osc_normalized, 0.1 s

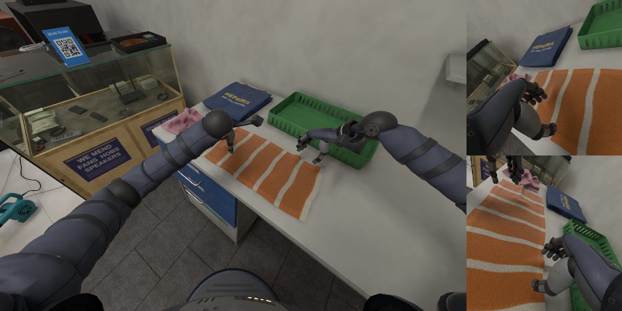R 532 -271 470, -3 11 -99, 84 54 3, 55, tips 15 12 124, 21 81 125, 4 81 125, -13 82 122, -27 84 109. L 576 12 483, 9 -11 -99, -99 -11 -7, 54, tips 15 -12 124, 21 -81 125, 4 -81 125, -12 -82 122, -27 -83 110. Base. Head 0 49. Camera 128 0 923, 66 0 -75, 0 -100 0

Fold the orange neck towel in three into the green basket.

[0.034, 0.022, -0.002, 0.006, 0.000, 0.051, -0.15, 0.000, 0.000, 0.000, 0.000, 0.000, 0.000, 0.000, 0.000, 0.000, 0.000, 0.000, 0.000, 0.000, 0.000, 0.000, -0.082, -0.066, -0.002, -0.003, 0.004, 0.098, -0.13, 0.000, 0.000, 0.000, 0.000, 0.000, 0.000, 0.000, 0.000, 0.000, 0.000, 0.000, 0.000, 0.000, 0.000, 0.000, 0.000, 0.000, 0.000, 0.000, 0.000]
